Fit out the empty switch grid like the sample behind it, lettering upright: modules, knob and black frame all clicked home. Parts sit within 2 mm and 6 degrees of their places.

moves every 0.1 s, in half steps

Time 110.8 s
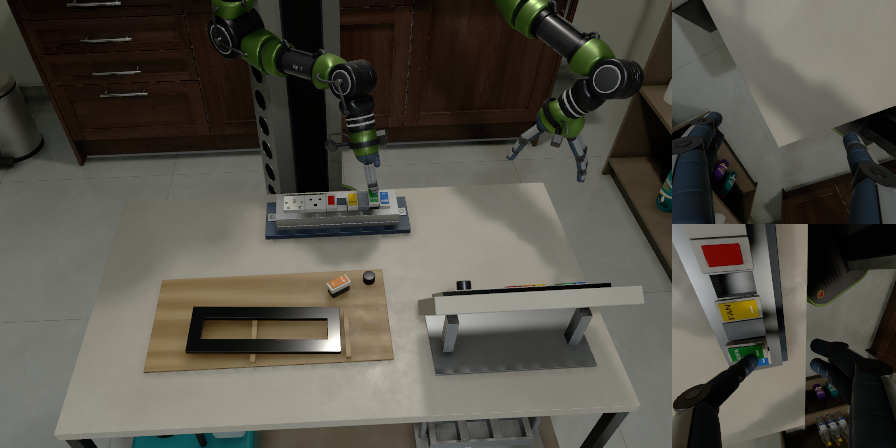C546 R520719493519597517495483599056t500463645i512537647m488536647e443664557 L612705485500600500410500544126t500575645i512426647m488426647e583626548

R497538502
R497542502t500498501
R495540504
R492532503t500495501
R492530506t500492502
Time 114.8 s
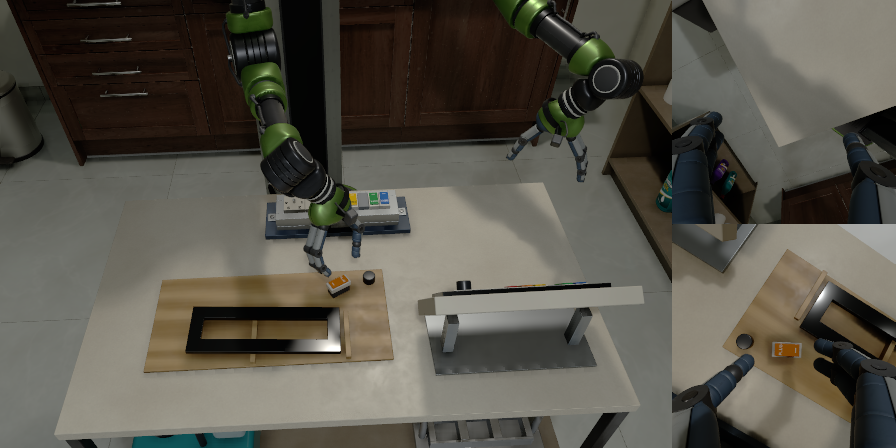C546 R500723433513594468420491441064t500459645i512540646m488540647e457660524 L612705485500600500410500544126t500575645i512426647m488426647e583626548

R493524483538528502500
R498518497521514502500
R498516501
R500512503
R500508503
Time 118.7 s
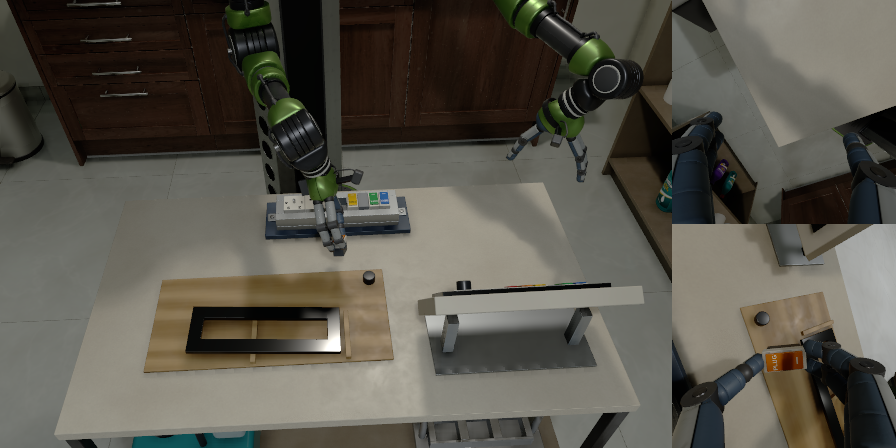C546 R500716444526582449489450414040t500472644i512529646m488529646e455663539 L612705485500600500410500544126t500575645i512426647m488426647e583626548

R503490552481410556500
R504492554481410556500
R503494552478408555500
R503496552477408554500
R502498550478408551500
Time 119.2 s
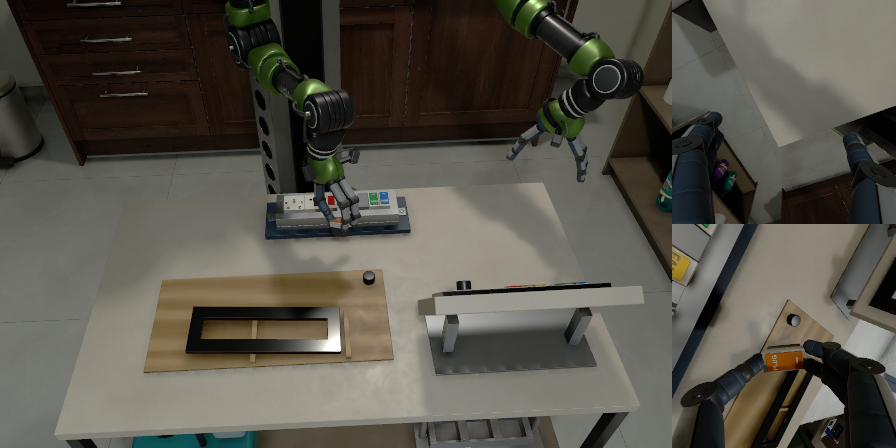C546 R501715455526584453564448443040t500472644i512529646m488529646e454664545 L612705485500600500410500544126t500575645i512426647m488426647e583626548

R504496549478406548500
R503496548479404545500
R501498546481402541500
R501498542484400536500
R499498540490398534500
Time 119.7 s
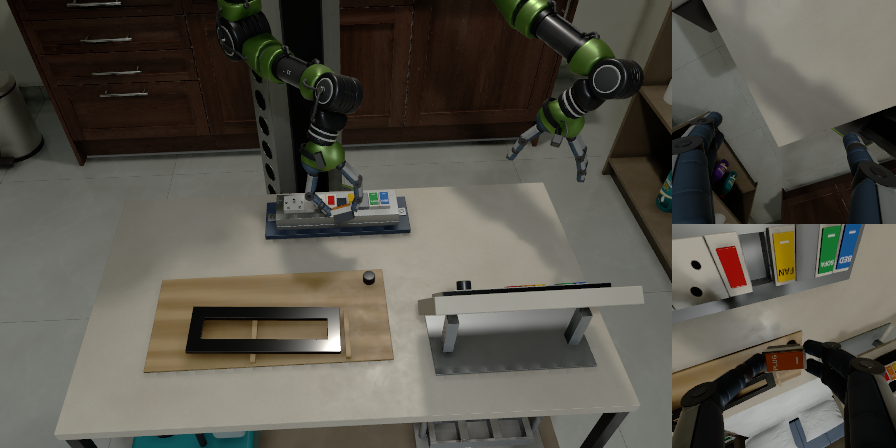C546 R502715465531586461595470511040t500472644i512529646m488529646e447664555 L612705485500600500410500544126t500575645i512426647m488426647e583626548

R500498537495398534500
R502498536499398533500
R502498536503398535500
R503498538508398539500
R504500536511400542500
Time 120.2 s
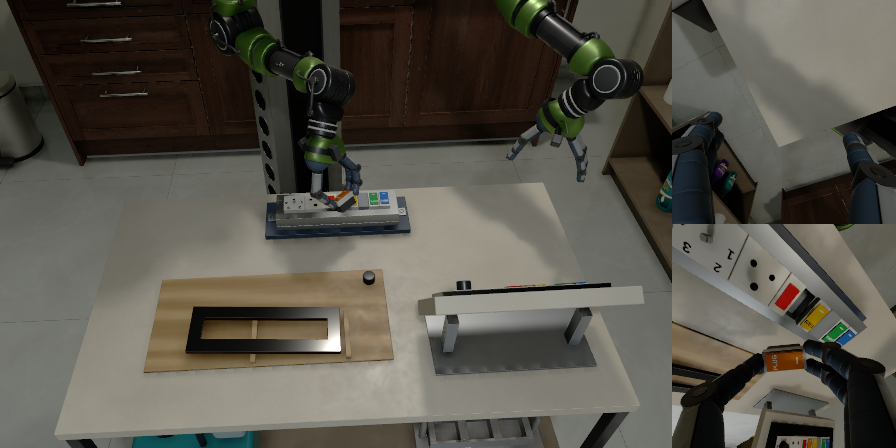C546 R502715473528595487565492576040t500472644i512529646m488529646e442663561 L612705485500600500410500544126t500575645i512426647m488426647e583626547

R505500538513404548500
R508502539513408552500
R507504540513416555500
R507506537509428553500
R504510529506446542500
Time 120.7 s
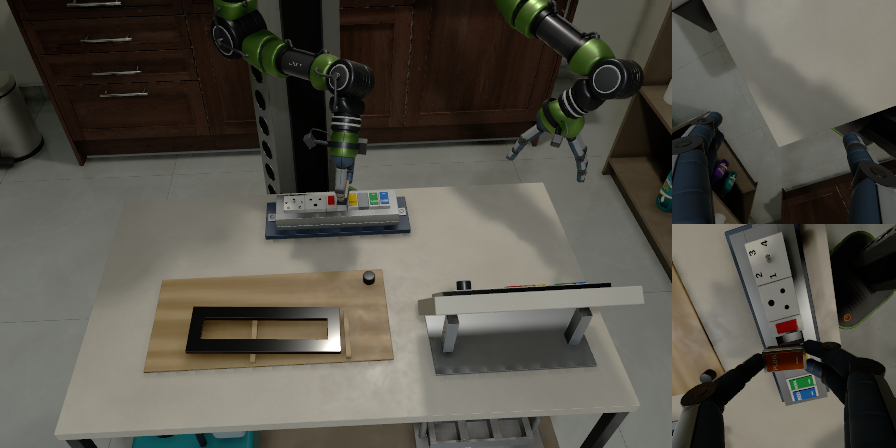C546 R503716481492600502508499600040t500472644i512529646m488529646e444664557 L612705485500600500410500544126t500575645i512426647m488426647e583626547

R504512522504462529500
R501514514503480515500
R500514507t500522493i500481494
R500512503
R498510501500500500500
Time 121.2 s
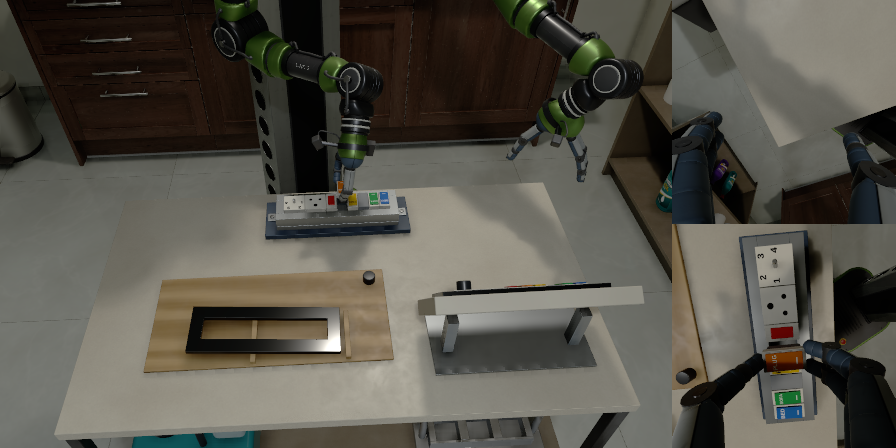C546 R503719483482598502496497600040t500472644i512529646m488529646e445664555 L612705485500600500410500544126t500575645i512426647m488426647e583626548

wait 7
R498500501
hold
hold
R497510500497500500500
R497520500497502500500
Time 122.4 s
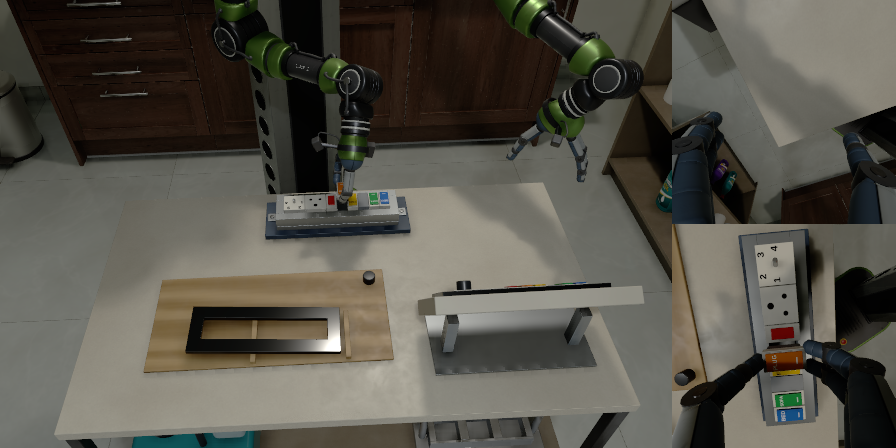C546 R503720483482598501496498600040t500472644i512529646m488529646e445664555 L612705485500600500410500544126t500575645i512426647m488426647e583626548

R496528501497502500500
R498528501
R498528501
R500526503
R498518501
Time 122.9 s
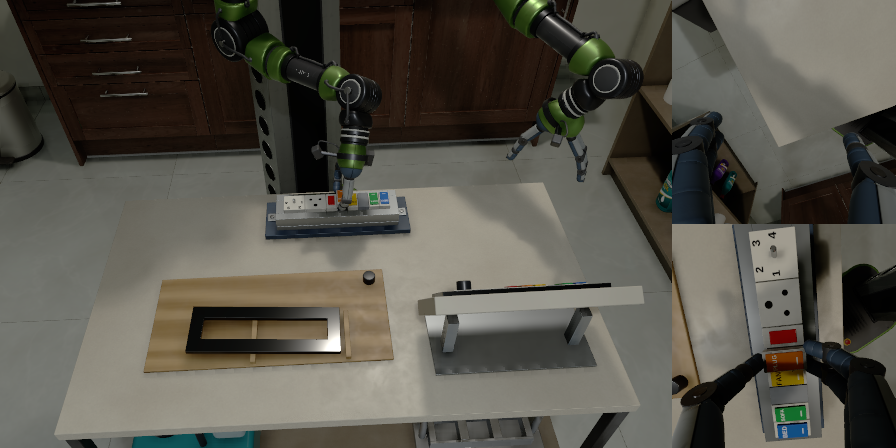C546 R502726483482598500497499600040t500472644i512529646m488529646e445664555 L612705485500600500410500544126t500575645i512426647m488426647e583626548

hold
hold
hold
hold
Rt500521494
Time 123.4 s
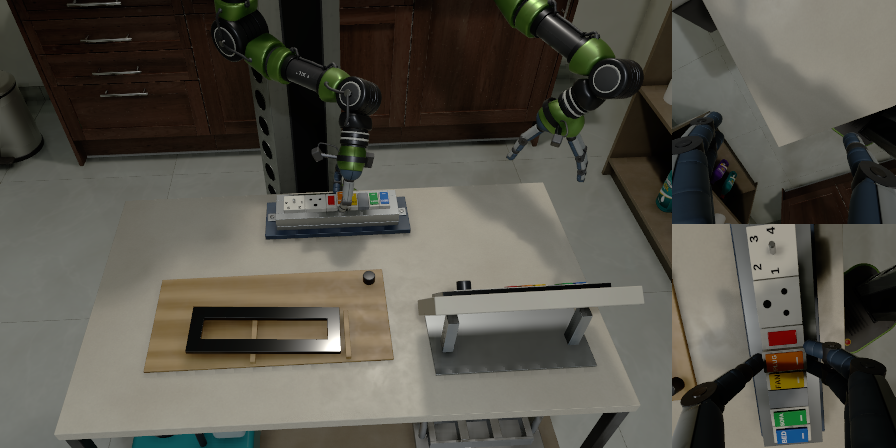C546 R502727483482598501497499600040t500472644i512529646m488529646e445664555 L612705485500600500410500544126t500575645i512426647m488426647e583626547

hold
Rt500516496i500485496m500485496
Rt500506499i500495499m500495499
R498500501t500499500i500501500m500501500
Rt500498500i500502500m500502500
R498496501t500497500i500503500m500503500
R498484501t500496500i500504500m500504500
R498470501t500494500i500505500m500505500
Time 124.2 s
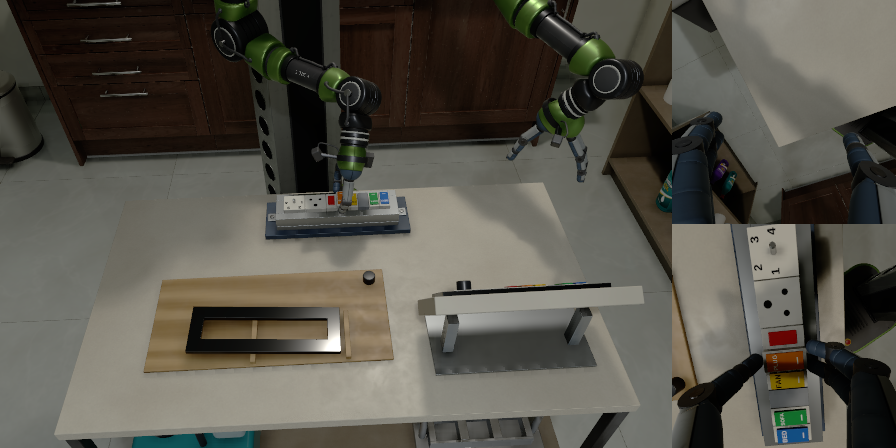C546 R502727483482598501497499600046t500469645i512532646m488532646e445664555 L612705485500600500410500544126t500575645i512426647m488426647e583626547

R499458508506500501500t500495501
R497454520513500501500i500502501
R495464538520500500500
R493480552524500500500t500499500
R494498549520500500500
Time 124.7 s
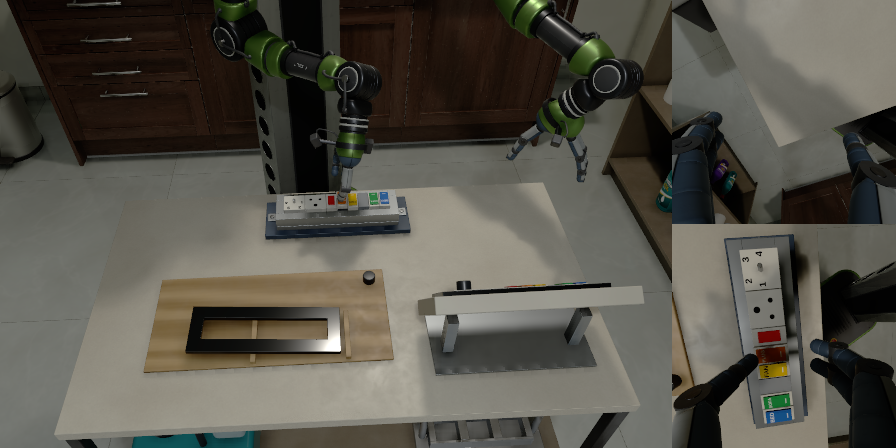C546 R502719488482598510497489599056t500463645i512536647m488536646e445664556 L612705485500600500410500544126t500575645i512426647m488426647e583626548

R495508534513500501500
R497516517
R499520506
R498522501
R496526501
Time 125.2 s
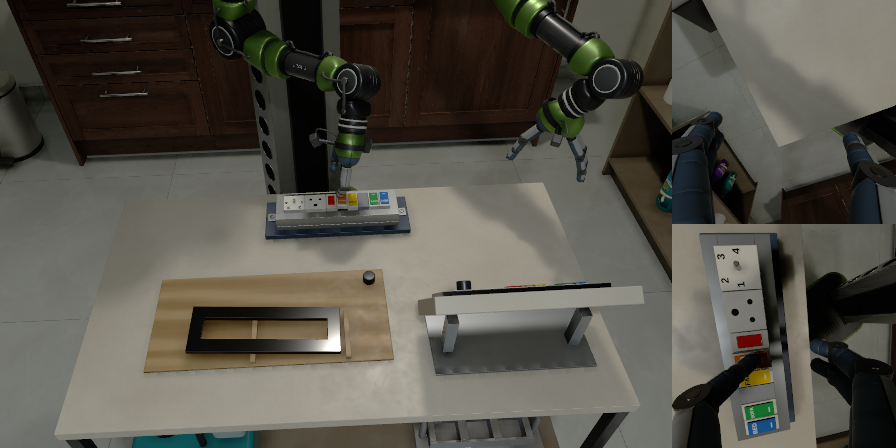C546 R501721492482597515497484599055t500464645i512536647m488536646e444664556 L612705485500600500410500544126t500575645i512426647m488426647e583626547

R492532503
R491538504
R492536506t500495502
Rt500493503
R493526508
